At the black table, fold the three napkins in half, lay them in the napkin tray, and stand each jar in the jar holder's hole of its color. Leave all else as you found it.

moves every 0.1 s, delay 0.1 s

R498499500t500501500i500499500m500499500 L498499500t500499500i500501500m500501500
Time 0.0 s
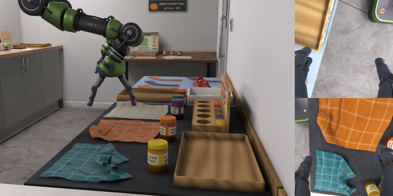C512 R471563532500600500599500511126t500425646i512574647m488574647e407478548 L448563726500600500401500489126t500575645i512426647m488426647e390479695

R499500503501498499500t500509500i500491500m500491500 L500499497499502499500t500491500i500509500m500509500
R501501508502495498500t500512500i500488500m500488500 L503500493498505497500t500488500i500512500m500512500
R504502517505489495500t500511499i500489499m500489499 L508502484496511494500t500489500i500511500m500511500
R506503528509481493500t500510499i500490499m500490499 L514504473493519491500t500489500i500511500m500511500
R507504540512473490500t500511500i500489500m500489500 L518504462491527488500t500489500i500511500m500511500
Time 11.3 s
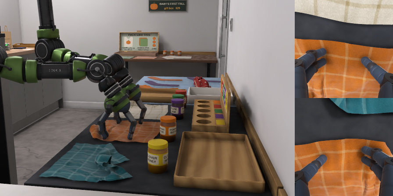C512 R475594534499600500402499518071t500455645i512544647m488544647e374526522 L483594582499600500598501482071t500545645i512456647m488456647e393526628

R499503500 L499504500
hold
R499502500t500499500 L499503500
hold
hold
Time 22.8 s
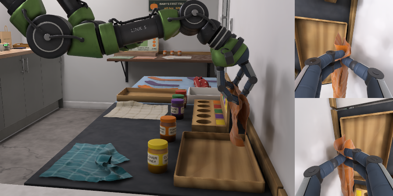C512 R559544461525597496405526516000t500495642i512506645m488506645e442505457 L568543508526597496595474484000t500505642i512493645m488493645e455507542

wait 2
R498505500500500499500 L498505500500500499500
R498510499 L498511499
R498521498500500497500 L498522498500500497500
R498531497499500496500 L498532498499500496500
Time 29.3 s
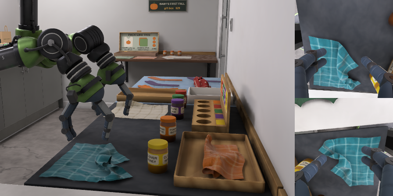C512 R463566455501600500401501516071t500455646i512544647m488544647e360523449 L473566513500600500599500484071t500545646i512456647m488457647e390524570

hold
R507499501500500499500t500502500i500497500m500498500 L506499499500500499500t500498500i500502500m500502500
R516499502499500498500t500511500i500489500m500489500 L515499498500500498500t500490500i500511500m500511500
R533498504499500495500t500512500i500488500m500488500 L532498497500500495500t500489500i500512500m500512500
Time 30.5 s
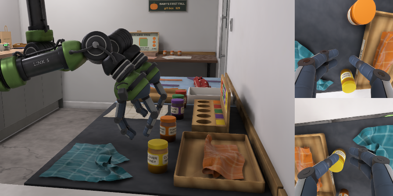C512 R501565458517598497403517516018t500482645i512518646m488517647e391525452 L509565509517599497597483484019t500518645i512481647m488481646e410525555

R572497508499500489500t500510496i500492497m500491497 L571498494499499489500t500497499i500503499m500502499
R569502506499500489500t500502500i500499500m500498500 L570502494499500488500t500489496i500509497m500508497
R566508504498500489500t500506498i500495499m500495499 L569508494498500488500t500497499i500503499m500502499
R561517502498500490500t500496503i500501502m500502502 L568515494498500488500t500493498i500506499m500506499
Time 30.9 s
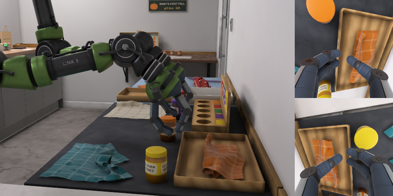C512 R523565460528596495405528516008t500488644i512514645m488512646e407523454 L531565506528596496595472485005t500510643i512488645m488487645e423523549

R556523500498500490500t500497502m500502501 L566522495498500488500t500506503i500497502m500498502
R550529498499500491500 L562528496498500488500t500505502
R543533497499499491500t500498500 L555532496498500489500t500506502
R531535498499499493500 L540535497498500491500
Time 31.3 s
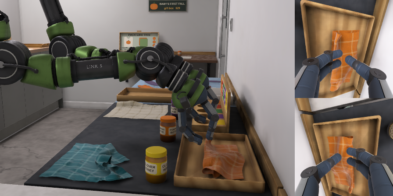C512 R541572460537593493408537515011t500486646i512514647m488513647e420518456 L552571505539592495591461486009t500514645i512487647m488487646e437518545

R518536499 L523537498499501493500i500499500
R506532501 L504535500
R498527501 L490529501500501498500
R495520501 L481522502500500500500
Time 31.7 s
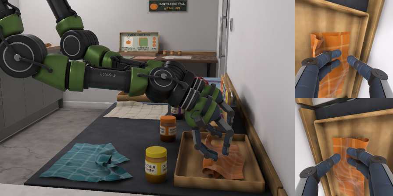C512 R548582459541591493410541514012t500485645i512514647m488514647e426515456 L560582504545589493588454486012t500515645i512486647m488486647e442515543

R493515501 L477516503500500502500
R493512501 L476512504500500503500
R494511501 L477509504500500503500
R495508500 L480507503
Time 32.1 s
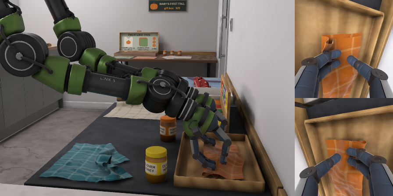C512 R546588460541591493410542514012t500485645i512514647m488514647e426515456 L554588505544590493589456486012t500515645i512486647m488486647e438517544

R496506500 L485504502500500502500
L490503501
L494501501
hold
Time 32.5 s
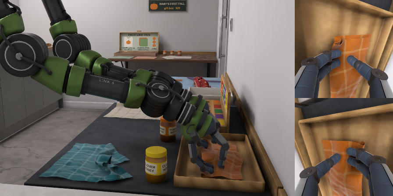C512 R545590460541591493410542514012t500485645i512514647m488514647e426515456 L549589506542591493589458486012t500515645i512486647m488486647e435519545

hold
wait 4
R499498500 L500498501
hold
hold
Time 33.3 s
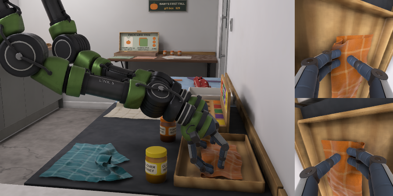C512 R545590460541591493410542514012t500485645i512514647m488514647e426515456 L549590506541591493590458486012t500515645i512486647m488486647e435519545

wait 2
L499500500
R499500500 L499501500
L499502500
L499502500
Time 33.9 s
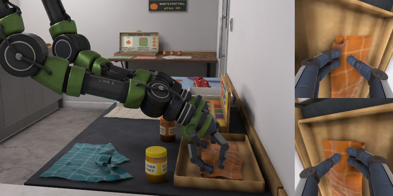C512 R545590460541591493410542514012t500485645i512514647m488514647e426515456 L549590506541591493590458486012t500515645i512486647m488486647e435519545

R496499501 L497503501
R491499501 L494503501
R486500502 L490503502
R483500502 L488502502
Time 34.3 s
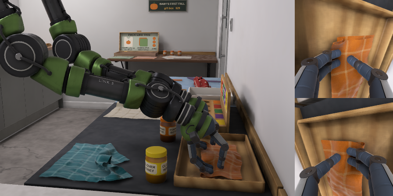C512 R544590460541591493410542514012t500485645i512514647m488514647e424516456 L548591506541591493590458486012t500515645i512486647m488486647e434519546

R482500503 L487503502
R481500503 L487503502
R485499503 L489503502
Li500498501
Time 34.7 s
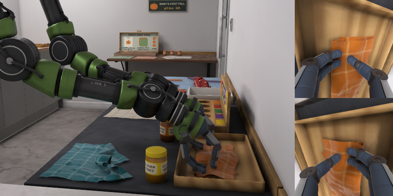C512 R539590461541591493410542514012t500485645i512514647m488514647e418519456 L545591506542591493589458486010t500515645i512488646m488488646e431520547

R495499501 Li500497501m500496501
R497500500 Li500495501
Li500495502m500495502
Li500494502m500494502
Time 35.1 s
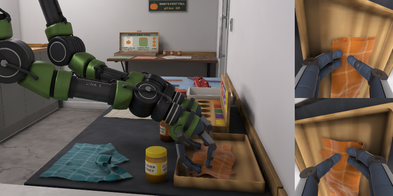C512 R537590461541591493410542514012t500485645i512514647m488514647e417519456 L544592507542591493590458486009t500515645i512489645m488489646e430520547

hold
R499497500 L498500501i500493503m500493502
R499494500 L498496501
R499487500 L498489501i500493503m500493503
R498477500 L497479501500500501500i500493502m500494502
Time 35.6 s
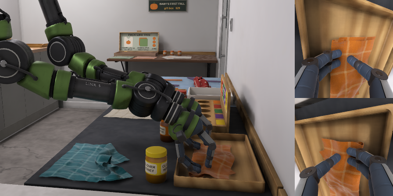C512 R537589461541591493410542514012t500485645i512514647m488514647e416520456 L544591507541591493590458486013t500515645i512485647m488485647e430521547

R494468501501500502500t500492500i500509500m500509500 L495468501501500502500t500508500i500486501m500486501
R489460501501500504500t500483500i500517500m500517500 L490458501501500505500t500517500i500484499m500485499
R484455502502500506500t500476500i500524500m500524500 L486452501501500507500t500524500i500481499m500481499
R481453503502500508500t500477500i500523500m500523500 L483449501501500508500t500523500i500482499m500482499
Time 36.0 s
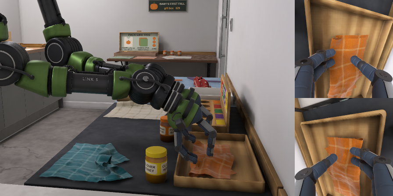C512 R535579461539592494409539515042t500470646i512529647m488528647e413521455 L542580507538592494591461486044t500530646i512469648m488469647e426522549

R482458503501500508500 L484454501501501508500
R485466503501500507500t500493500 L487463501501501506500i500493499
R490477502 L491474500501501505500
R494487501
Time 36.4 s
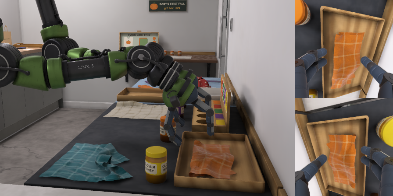C512 R530567462532595495407532515071t500455646i512543647m488543647e410522455 L537568508532595495594468485071t500545646i512457647m488457647e425522549

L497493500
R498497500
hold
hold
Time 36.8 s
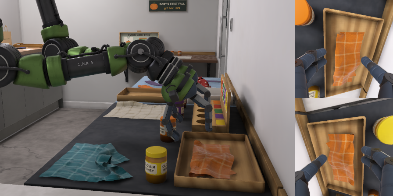C512 R530566462531595495406531515071t500455646i512544647m488544647e410522455 L537566508530595496594470484072t500545646i512456647m488456647e425522549

hold
R502500500t500508500i500492500m500492500
R506502499t500512500i500488500m500488500
R514505498499500499500t500512500i500488500m500488500
R522508497498500499500t500512500i500488500m500488500
R530510496497500498500t500512500i500488500m500488500
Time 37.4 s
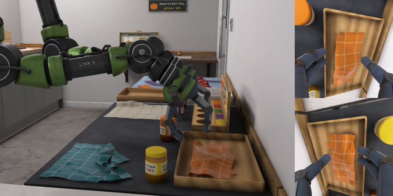C512 R532567462531595495406532515049t500467646i512533647m488532647e413521455 L537566508530595496594470484072t500545646i512456647m488456647e425522549

R535512496497500498500t500513500i500487500m500488500
R538513496496500498500t500511500i500488500m500488500
R540513495496500498500t500506498i500495499m500495499
R540513495496501498500t500503500i500497500m500497500
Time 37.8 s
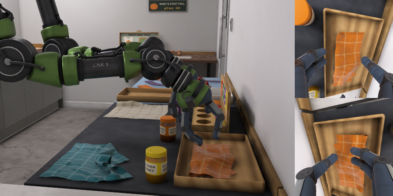C512 R543571461533594491407533514020t500481646i512518647m488519647e424516457 L537567508530595496594470484072t500545646i512456647m488456647e425522549

R540513495497501497500t500504499i500496499m500496499
R537513495497501497500t500511496i500491497m500491497
R533511496497500498500t500502499i500498499m500498499
R525508497t500506498i500494499m500495499
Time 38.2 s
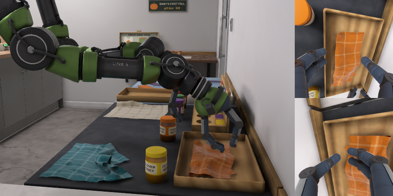C512 R555575459534593488408536514007t500489643i512512645m488512645e437509458 L537567508530595496594470484072t500545646i512456647m488456647e425522549

R517505498498500499500t500495503i500503502m500503502
R509503499
Rt500495502
hold
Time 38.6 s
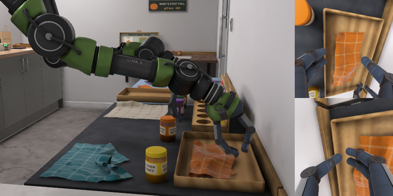C512 R561578458535593486408537513011t500485645i512514647m488514646e444503459 L537567508530595496594470484072t500545646i512456647m488456647e425522549

hold
hold
hold
R499501499 L499502500
R499507499e502508499 L499508500e501509500
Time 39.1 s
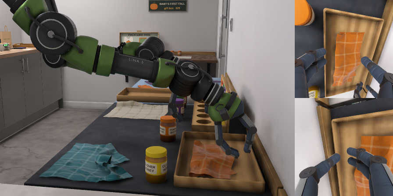C512 R561578458535592486408537513013t500484645i512515647m488515647e444503459 L537567508530595496594470484072t500545646i512456647m488456647e425522549

R498516499e501517499 L499517500e501518500
R498524500e501525500 L499525500e501526500
R499526500e501528500 L499526500e501528500
R499522500e502523500 L499522500e501524500
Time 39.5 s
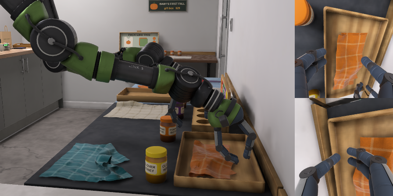C512 R561584458535592486408537513013t500484645i512515647m488515647e444509459 L537573508530595496594470484072t500545646i512456647m488456647e425528549

hold
hold
hold
hold
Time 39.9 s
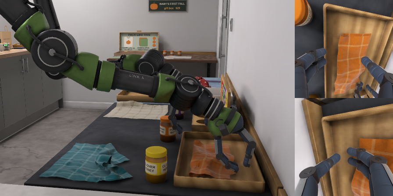C512 R561587458535592486408537513013t500484645i512515647m488515647e444513458 L537576508530595495594469484072t500545646i512456647m488456647e425532549

hold
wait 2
R499502500
R498505500
R498508500
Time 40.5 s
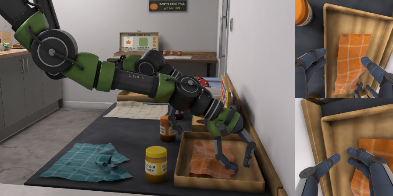C512 R561588458535592486408537513013t500484645i512515647m488515647e444513459 L537576508530595496594470484072t500545646i512456647m488456647e425532549

R499509500
R499507500
hold
hold
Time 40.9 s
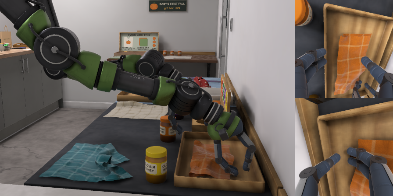C512 R561591458535592486408537513013t500484645i512515647m488515647e446511459 L537576508530595496594470484072t500545646i512456647m488456647e425532549

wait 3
Rm500502501
hold
Rm500503501
R498499499
R497499495
R496499490m500503501
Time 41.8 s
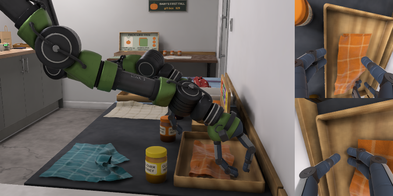C512 R561591458535592486408537513013t500484645i512515647m488514646e446511459 L537576508530595496594470484072t500545646i512456647m488456647e425532549

R495499486m500504501
R494499485
R494499484
R494500485
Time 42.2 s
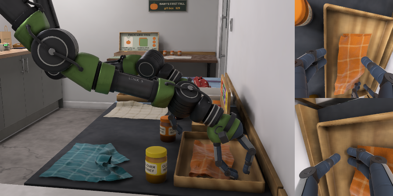C512 R560591454535592486408537513013t500484645i512515647m488514646e444513457 L537576508530595496594470484072t500545646i512456647m488456647e425532549

R495500488
hold
Rm500504502
hold
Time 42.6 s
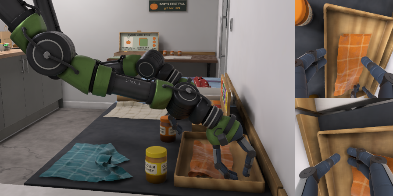C512 R559591451535592486408537513013t500484645i512515647m488514646e443515455 L537576508530595496594470484072t500545646i512456647m488456647e425532549

R499499499
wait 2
R499496499m500505502 L499497500
R498491500 L499495500
R494482501 L496491499
R488472504501499501500t500496500i500504500m500507501 L491488499500500501500
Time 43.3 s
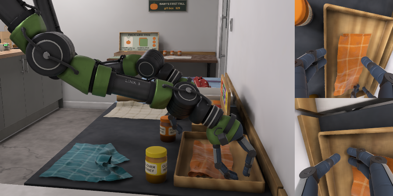C512 R559590451535592486408537513015t500484645i512515647m488517648e441516455 L537576508530595496594470484072t500545646i512456647m488456647e425532549

R477463508502499502500t500488500i500513500m500510499 L483484498500500503500
R466456512504499503500t500480500i500520500m500516499 L475482498500500505500
R454454516505499504500t500475500i500525500m500522499 L467482497501500507500
R445453519506499505500m500517499 L461483496501500508500
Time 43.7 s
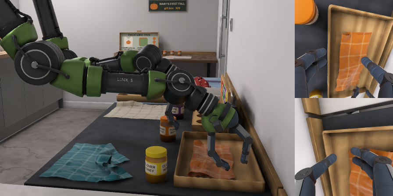C512 R553580453534593488407535514043t500469646i512529647m488530648e430523455 L532572507527596496595472484072t500545646i512456647m488456647e422533550

R439457518506499507500 L457485494500499510500
R435462516506499508500 L453487493498499513500
R431471512505500511500 L449490490496499516500
R428480508504501512500 L446493488494499519500
